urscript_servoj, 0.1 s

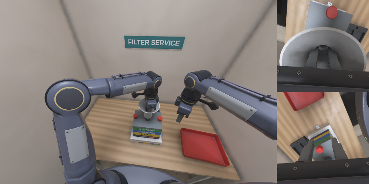R joints -14 5 10 100 -19 84 -38, 363 -168 1131, 0 0 -100, -91 42 0, 40. L joints -26 32 17 85 -24 79 -29, 423 -8 1081, 0 0 -100, 98 20 0, 20. Torso joints 516. Base. Camera 56 10 1539, 76 10 -65, 13 -99 0
servoj([-0.2391, 0.0802, 0.1816, 1.7462, -0.3344, 1.4704, -0.6609]) # right
rq_move(162) # right
servoj([-0.4607, 0.5618, 0.2882, 1.4807, -0.4215, 1.3808, -0.5080]) # left
rq_move(209) # left
set_torso([0.516])
set_base([0.000, 0.000, 0.0000])

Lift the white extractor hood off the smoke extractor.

servoj([-0.2583, 0.1184, 0.1736, 1.7040, -0.3377, 1.4785, -0.4158]) # right
servoj([-0.4431, 0.5206, 0.2908, 1.4410, -0.4099, 1.4530, -0.5525]) # left
rq_move(189) # left
